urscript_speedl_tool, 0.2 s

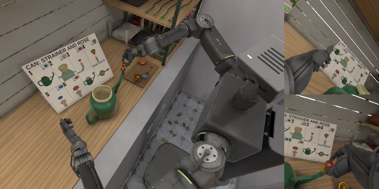R -43 610 649, -38 89 -24, -53 0 85, 12, tips 13 22 104, 13 56 106, 5 37 57, -8 35 51, -18 33 46. L -247 681 335, 14 0 99, 99 0 -14, 0, tips 54 -81 66, 20 -68 88, 4 -71 93, -11 -66 89, -26 -58 76. Base. Camera 834, 7 81 59, 100 -9 0

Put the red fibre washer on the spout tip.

speedl(in_tool([0.008, 0.000, 0.033, 0.00, 0.00, 0.00]), a=5) # right
rq_move(255) # right
set_thumb([0.000, 0.000, 0.000]) # right
set_index([0.000, 0.000, 0.000]) # right
set_middle([0.000, 0.000, 0.000]) # right
set_ring([0.000, 0.000, 0.000]) # right
set_little([0.000, 0.000, 0.000]) # right
speedl(in_tool([0.000, 0.000, 0.000, 0.00, 0.00, 0.00]), a=5) # left
rq_move(255) # left
set_thumb([0.000, 0.000, 0.000]) # left
set_index([0.000, 0.000, 0.000]) # left
set_middle([0.000, 0.000, 0.000]) # left
set_ring([0.000, 0.000, 0.000]) # left
set_little([0.000, 0.000, 0.000]) # left
set_base([0.000, 0.000, 0.00])
